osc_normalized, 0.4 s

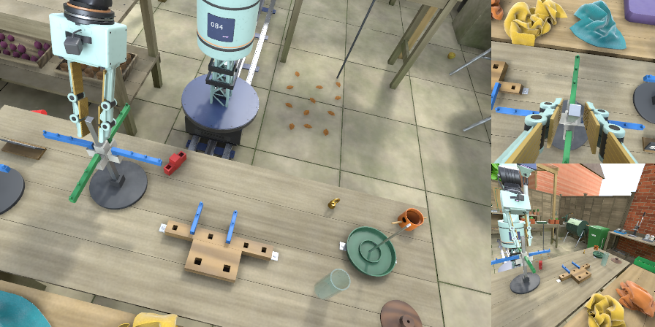R 986 -106 1076, 46 -1 -89, -2 -100 0, 38. Base. Camera 1386 271 1679, -56 -1 -83, -20 97 12

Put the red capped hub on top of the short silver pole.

[-0.060, 0.003, 0.109, 0.000, 0.000, 0.000, 0.57, 0.000, 0.000, 0.000]
